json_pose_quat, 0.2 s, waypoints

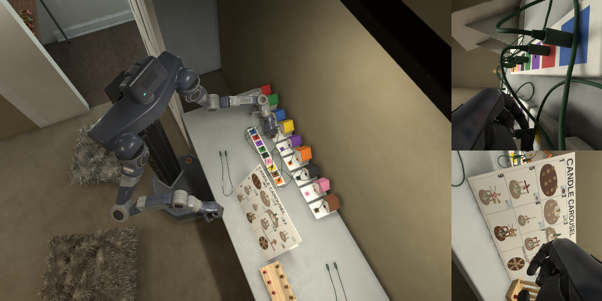R 495 -216 193, 56 -32 -77, 49 87 -1, 12, tips 18 28 106, 17 66 108, 6 44 74, -10 40 66, -21 39 59. L 502 452 34, 66 13 -74, -32 94 -12, 0, tips 16 -36 107, 18 -58 109, 6 -44 63, -10 -43 56, -22 -41 51. Base. Camera 743 -444 1607, -26 36 -89, 85 52 -3
{"right": {"position": [0.495, -0.216, 0.193], "rotation": [0.329, 0.238, 0.909, -0.092], "gripper": 0.012, "thumb": [0.018, 0.028, 0.106], "index": [0.017, 0.066, 0.108], "middle": [0.006, 0.044, 0.074], "ring": [-0.010, 0.040, 0.066], "little": [-0.021, 0.039, 0.059]}, "left": {"position": [0.502, 0.452, 0.034], "rotation": [0.363, -0.172, 0.916, 0.004], "gripper": 0.000, "thumb": [0.016, -0.036, 0.107], "index": [0.018, -0.058, 0.109], "middle": [0.006, -0.044, 0.063], "ring": [-0.010, -0.043, 0.056], "little": [-0.022, -0.041, 0.051]}, "base": [0.000, 0.000, 0.000]}

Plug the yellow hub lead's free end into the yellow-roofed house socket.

{"right": {"position": [0.496, -0.216, 0.192], "rotation": [0.330, 0.238, 0.909, -0.093], "index": [0.017, 0.065, 0.108], "little": [-0.021, 0.039, 0.058]}, "left": {"position": [0.501, 0.451, 0.021], "rotation": [0.364, -0.178, 0.914, -0.012], "thumb": [0.021, -0.063, 0.086], "index": [0.025, -0.031, 0.087], "ring": [-0.010, -0.042, 0.056], "little": [-0.021, -0.041, 0.051]}}
